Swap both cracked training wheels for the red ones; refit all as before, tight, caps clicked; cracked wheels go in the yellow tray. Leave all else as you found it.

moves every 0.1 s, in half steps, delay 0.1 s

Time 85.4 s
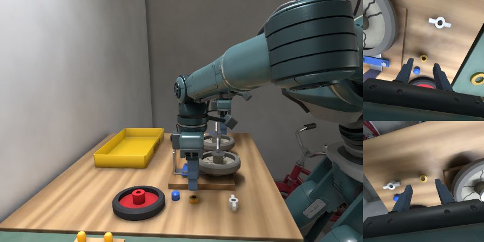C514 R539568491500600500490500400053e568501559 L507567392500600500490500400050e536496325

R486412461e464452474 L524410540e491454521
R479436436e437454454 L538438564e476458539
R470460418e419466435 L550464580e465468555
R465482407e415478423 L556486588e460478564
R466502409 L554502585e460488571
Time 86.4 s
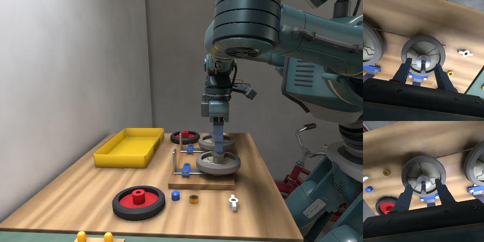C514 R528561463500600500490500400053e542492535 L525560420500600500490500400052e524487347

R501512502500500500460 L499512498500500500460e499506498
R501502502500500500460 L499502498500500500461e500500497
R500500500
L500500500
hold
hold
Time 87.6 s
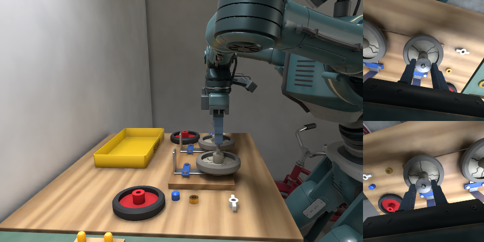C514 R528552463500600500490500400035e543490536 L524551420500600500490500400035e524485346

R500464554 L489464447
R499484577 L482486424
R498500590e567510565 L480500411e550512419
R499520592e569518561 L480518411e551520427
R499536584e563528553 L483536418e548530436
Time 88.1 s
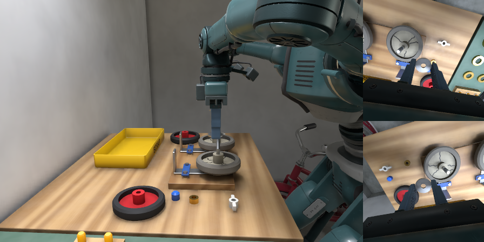C514 R528546481500600500490500401035e555488549 L520545402500600501490501400035e534484331

R498560566e546534536 L486562436e535534453
R499582543e528534522 L490582458
R498592521 L495592479
R497594507 L498594494
R498590501 L500590500
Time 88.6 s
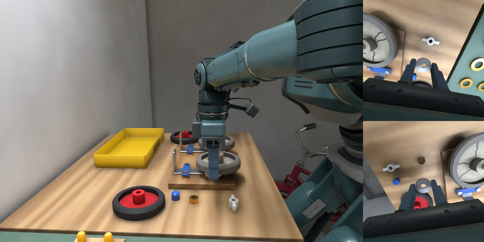C514 R528566494500600500490500400035e566498558 L518565389500600500490500400035e542494320

R500582500 L500582500e487528507
R500556500 L500558500
R500530500 L500532500
R500514500 L500512500
hold
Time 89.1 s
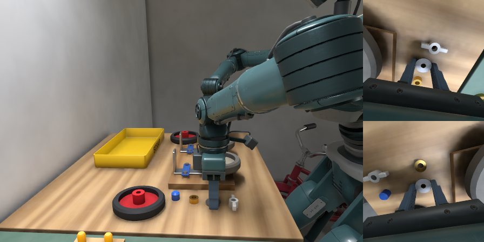C514 R528582494500600500490500400035e564504556 L518581389500600500490500400035e539501322

hold
R500502500500500500518 L500502500500500500518
R499500498 L500500500
R499498498
R500494500 L500494503
R500474500 L501474502
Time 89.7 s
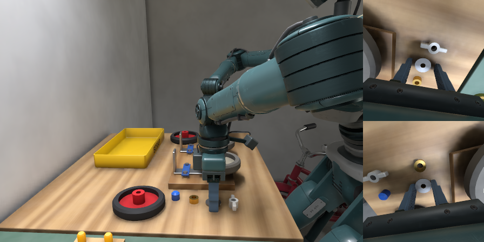C514 R528582494500600499490499400035e564505556 L518581389500600500490500400053e539501322

R500448500500502500511 L500448500500500500493
R500424500 L499422498
R502406499 L501406502
R501400492 L501400509501500502500e510456497
R500404480 L504404519502500506500e505456504
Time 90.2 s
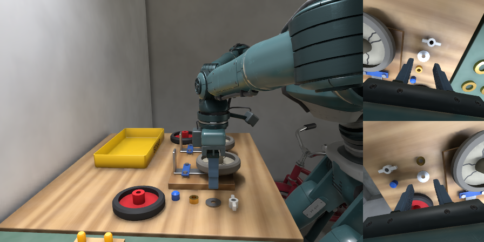C514 R528566494500600499489499401046e566499558 L518565390500600500490500400046e541495320

R500424453 L508422546501500514500e485460523
R501448426 L514446574502500523500e465458547
R501474408 L517474592503500528500
R501494403e426478432 L517492596502500530500
R502512410500498500500e435486434 L519510588504500529500
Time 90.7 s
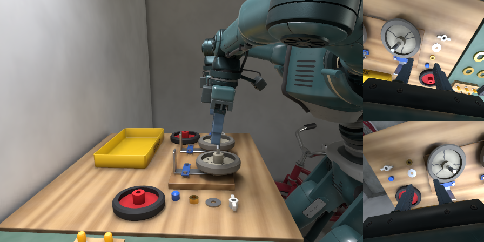C514 R528548479500600500489500401046e555490549 L520547405483599502490500400046e535483329

R501528426 L515528573505500524500
R500558456 L509558543502500513500
R498582484 L502582516
R500578497 L500578503
R500558500498500501460 L502558499501500502460
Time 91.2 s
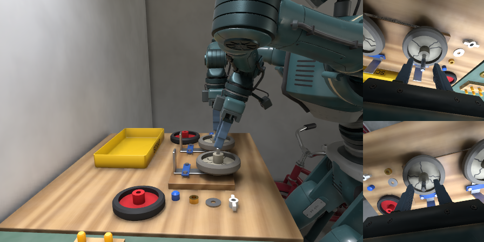C514 R528560463500600500490500400046e542493536 L523558420466594503490500400046e523486349

R500530500500500500460 L502532499501500502460
R500510500500500500460 L500512500500500500460
R500502500500500500466 L500502500500500500467
hold
hold
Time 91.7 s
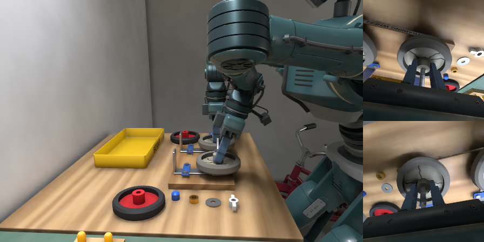C514 R528567462500600500490500400028e541498535 L524566420466594503490500400028e522491350

hold
hold
R501478502 L500476500
R501452502 L500450500e510460490
R500424500e508454501 L500422500
R500408500 L500406500
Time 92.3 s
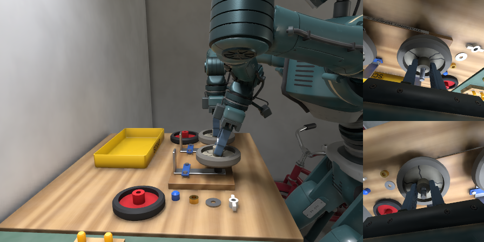C514 R528561463500600500490500400028e542495536 L524559420466594503490500400027e523487350

R498408501 L497408502
R491420504 L489422508500502500500
R464446519 L462448522500508500500
R437472533 L435474540500512500500
R421490545 L419490551500514500500
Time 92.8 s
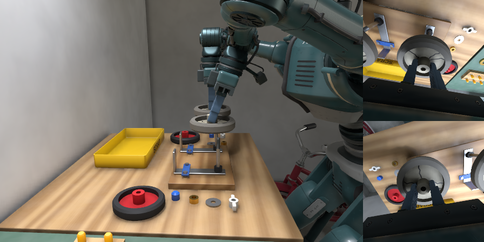C514 R523541465500600500490500400028e545485537 L518539424466594505486500401027e527476347

R416496548e506504508 L413496553500516500500e482508537
R415498546e501504502 L413500553501518502500e482510540
R412498546e495506496 L413500553501518502500e482514543
R412500546e491508491 L413500553501516502500
R413500548e487508485 L413500553500516503500
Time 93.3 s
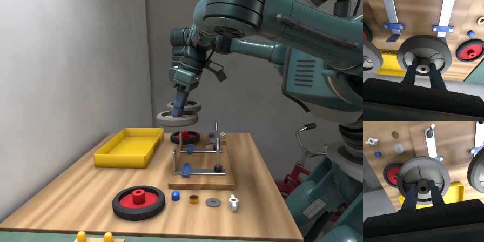C514 R499540478500600500490500400028e545487538 L494539438468594510471500404027e522479357

R413500548500500500500e482508478 L413500553500516503500
R413500548e477508472 L413500553501516502500
R412502546e478506466 L414502552501518502500
R414504545500500503500 L414504552501518502500
R417520542 L419518551501516502500
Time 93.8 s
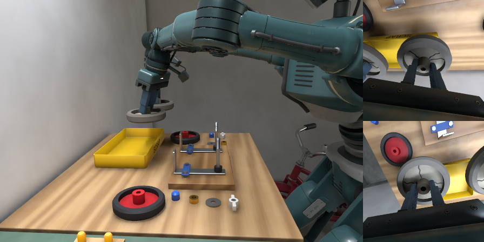C514 R475540492501600500490500400028e540489531 L470539453470594515456500410027e518485374

R425540539 L426538548500514503500
R444566528 L444566535500510503500
R464582516 L464582521500506503500
R483576507 L483576510
R496556501 L495558504
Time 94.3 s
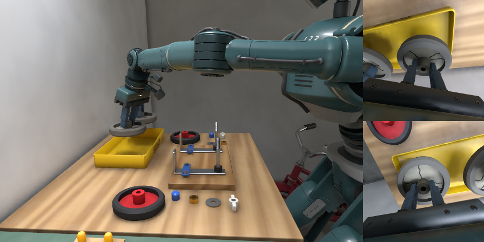C514 R460556500500600500490500400028e533497519 L455554462471594518448500415027e518497394

R500528497500500500500 L500532500500500500500
hold
hold
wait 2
R500500500
R500510500 L500510500
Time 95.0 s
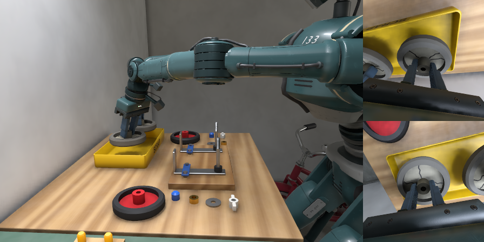C514 R459561500500600500490500400028e532501518 L455560463471594518447500415027e518502395

R498528501 L500528500
R498548501 L500548500
R497562500 L502562499
R500556500 L502556499
R500534500 L500536500
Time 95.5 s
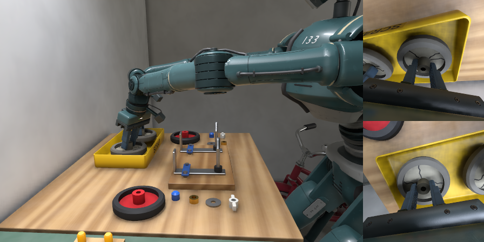C514 R459573500500600500490500400028e532506517 L455572462471594518447500415027e519507396

R500514500500500500519 L500516500500500500519
L500502500
hold
R500498500 L500498500
R502492499 L502486499
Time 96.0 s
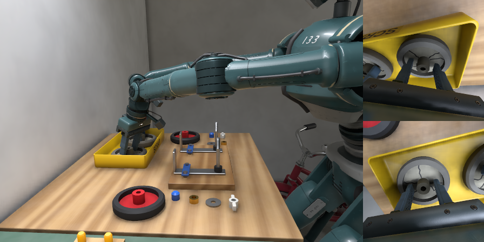C514 R459576500500600500490500400047e531509516 L454575463471594518447500415046e519510397

R503482500 L500464497
R510470503 L503452480499498498500
R524460505 L514456451496492495500
R539460509 L520470422496486491500
R554472510 L526488402493482487500
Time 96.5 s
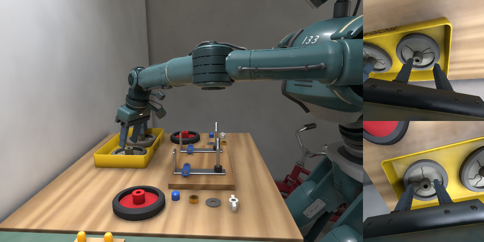C514 R463569501500600500490500400047e533505521 L456565455473595515451500413046e517504390

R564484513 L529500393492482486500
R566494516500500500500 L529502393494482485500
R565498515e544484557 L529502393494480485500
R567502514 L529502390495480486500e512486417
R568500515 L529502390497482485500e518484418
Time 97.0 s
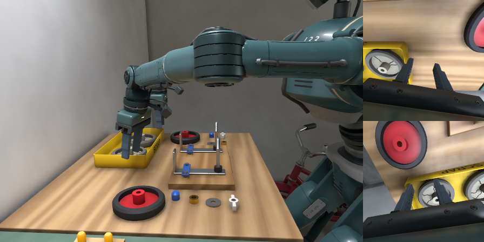C514 R480566504499600500490500400047e544500539 L464565426483598506467500405046e517499365

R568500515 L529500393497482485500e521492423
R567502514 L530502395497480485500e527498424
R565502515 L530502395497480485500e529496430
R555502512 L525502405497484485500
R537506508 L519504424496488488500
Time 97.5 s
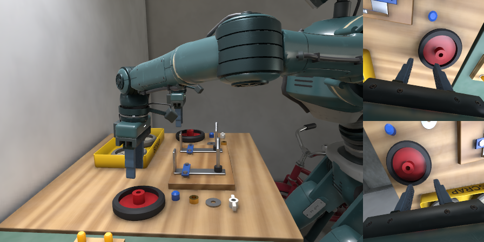C514 R499566508499600500490500400047e557499552 L472565397496600501485501401046e524497343

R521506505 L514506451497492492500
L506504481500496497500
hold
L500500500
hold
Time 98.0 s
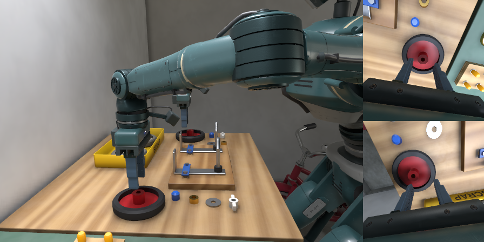C514 R503567509500600500490500400047e561499555 L475566388500600501490501400046e528497336

R507500507 L500504500
R521500522 L500512503
R527510527 L501526504
R521528522 L501540504
R511542512 L501542502
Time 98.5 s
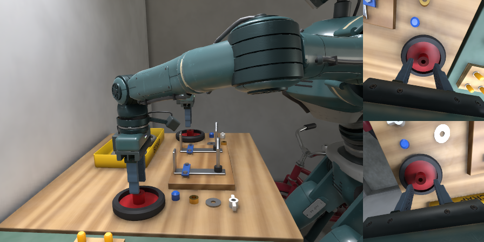C514 R507568513500600500490500400047e566500558 L475570389500600501490501400046e527499337

R504548505 L500532500
R501538502503500500460 L500518500498500501460
R500518500501500502460 L500510500500500500460
R499504498500500500460 L500504500500500500460
L499500498500500500465
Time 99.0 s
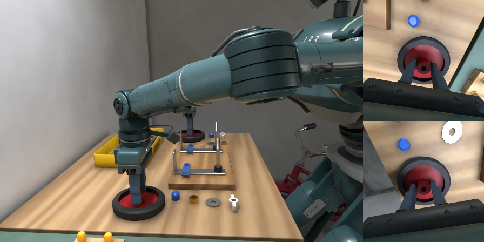C514 R508577514500600500490500400029e566503558 L475576389500600500490500400030e527502338

R500500500
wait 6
L501498502
hold
hold
hold
R500480500 L500476500
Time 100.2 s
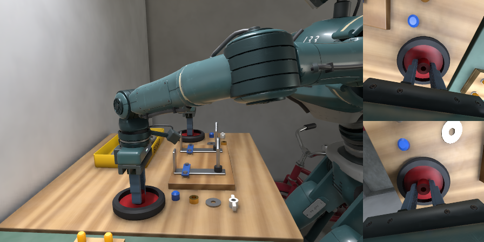C514 R508577514500600500490500400028e566503558 L475576389500600500490500400027e527502338

R500454500 L500452500
R500428500 L501426502
R502412499 L501408502
R502404496 L505400504
R505406489 L513406508e509456496
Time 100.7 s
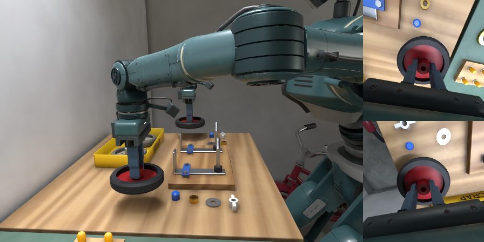C514 R508560514500600500490500400028e568499559 L475558389500600500490500400027e528496336

R514420468 L532422521e509460496
R522438445 L555442535e509468496
R528464426 L572468545e508478497
R532486415e470480479 L579488552
R533496412 L583498554
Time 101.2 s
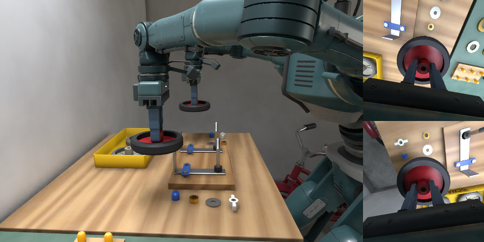C514 R513544501500600501490501400028e565492556 L489543397500600500490500400027e530487335

R534498411 L583498554
R536500413 L582498552
R536500413 L582500552
R534500411 L583500554
R532498415e454480447 L579498552e486482535
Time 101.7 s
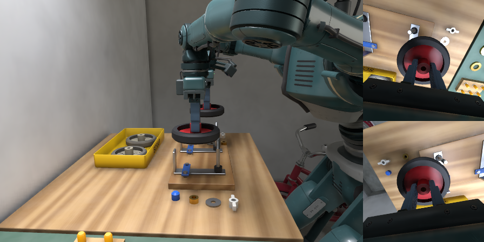C514 R523544476500600500490500401028e553488547 L511543412499600500490500400027e529484338

R527498431 L565500542e489482533
R519500452 L548500529
R508500474 L526500516
hold
R500498500
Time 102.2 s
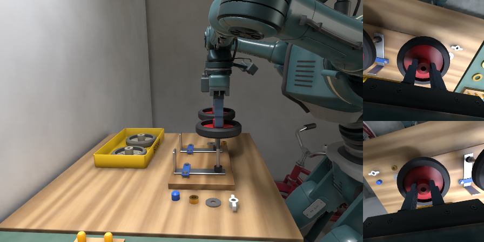C514 R528544463500600500490500400028e544485536 L525543420500600500490500400027e526481346

R500498500
L500498500
hold
R500506500 L500504500
R498518501 L500516500
R498524501 L500526500
R500524500 L500526500
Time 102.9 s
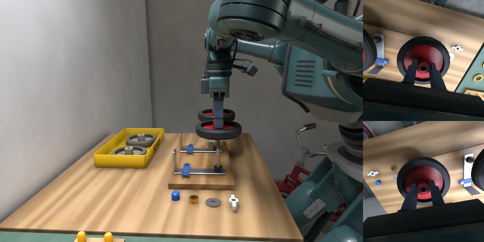C514 R528546463500600500490500400028e544486536 L525544420500600500490500400027e526481346

R500518500 L500520500
R500508500
hold
hold
R500522500 L500522500
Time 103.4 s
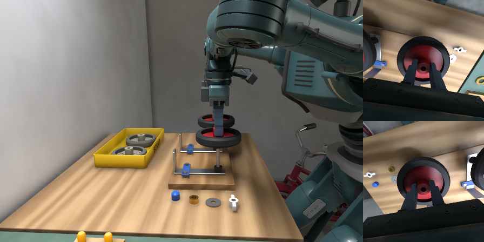C514 R528549463500600500490500400028e543488536 L525549420500600500490500401027e525484346

R500548500 L500548500
R500570500 L500570500
R500578500 L500576500e490534510
R498560501501500502500 L500558497
R498534501501500502519e496510498 L502532499500500500519
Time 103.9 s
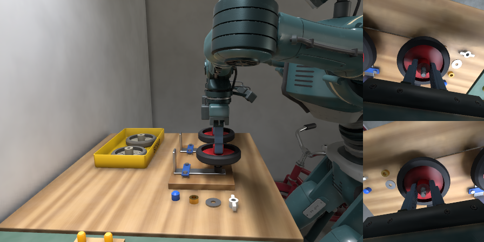C514 R528564462500600500490500400028e542496535 L525563420500600500490500400027e523491348

L502512499
L500502500
R500498500
R500492500 L500494500
R500472500 L500474500
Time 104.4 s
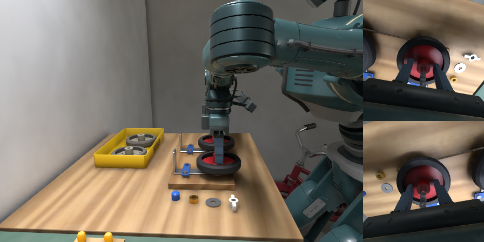C514 R528568463500600500490500400047e541497535 L525567420500600500490500400046e522492348

R503450500500500500507 L500450500500500500507
R502426499 L500424500
R501410502 L499410498
R501422514499500498500 L497422485
R500448534 L494446467
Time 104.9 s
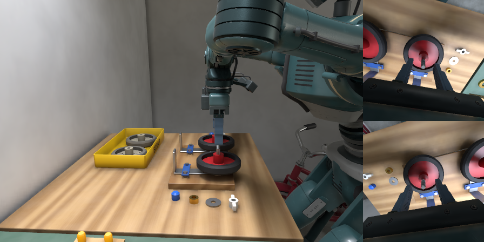C514 R528552463499600500490500400054e543489536 L524551420500600500490500401047e525485346

R500474564e549492554 L486474439
R498494590e566504568 L480494414
R500512599e573518571 L479512402e557520415
R499528594 L479530406e555526423
R498556576 L485556427e540534446
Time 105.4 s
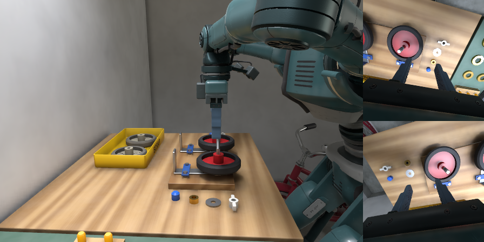C514 R528546481500600500490500400054e558489551 L520545402500600500490500400053e536485328

R499582553 L488580449
R498594528 L493594473
R498596511 L497598490
R500582503 L500582497
R500560500 L500560500
